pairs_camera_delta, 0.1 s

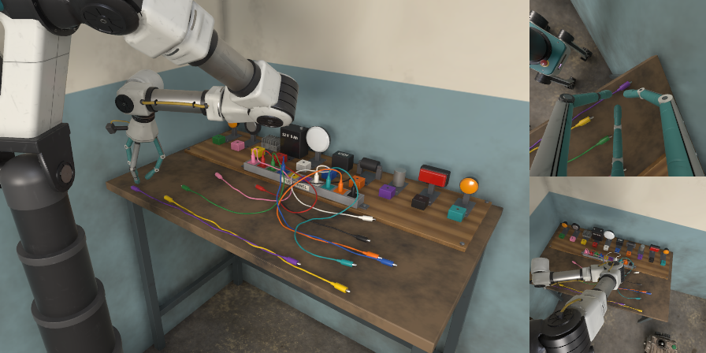R -368 -1 1210, -22 77 60, 14 -58 80, 26, tips 0 -20 200, 17 10 200, -17 10 199. Base. Camera 608, -1 -89 -46

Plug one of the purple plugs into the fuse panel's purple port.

position x=-1 y=+4 z=+2 rotation rx=+0.2 ry=+0.0 rz=+0.1 grip=+1 thumb thumb_x=+0 thumb_y=+1 thumb_z=-1 index index_x=+0 index_y=+0 index_z=+0 middle middle_x=+0 middle_y=+0 middle_z=+0 | base forward=+0 left=+0 turn_left=+0.0
